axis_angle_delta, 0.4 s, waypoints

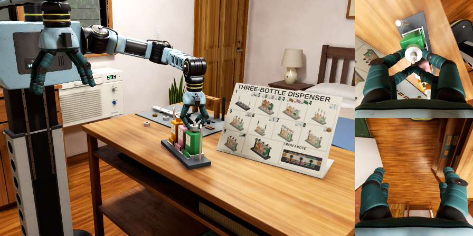R 555 -125 383, 0 0 -100, 0 100 0, 112, tips 19 -66 131, 19 66 131, -19 66 131, -19 -66 131. L 486 395 143, 0 0 -100, -61 -79 0, 24, tips 19 19 130, 19 -21 131, -19 -5 125, -19 5 125. Base. Camera 1315 -444 548, -70 64 -31, 67 74 1

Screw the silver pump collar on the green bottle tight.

right position: 0.0 0.0 0.0; rotation: -0.66 0.75 -0.03 0.1
left position: 0.2 0.1 0.0; rotation: 0.01 0.02 -1.00 8.7; gripper: 0.9; thumb: 0.0 -2.9 -1.4; index: 0.0 4.4 -2.9; middle: 0.0 2.5 -1.8; ring: 0.0 -2.5 -1.8
base: 0.0 0.0 0.0
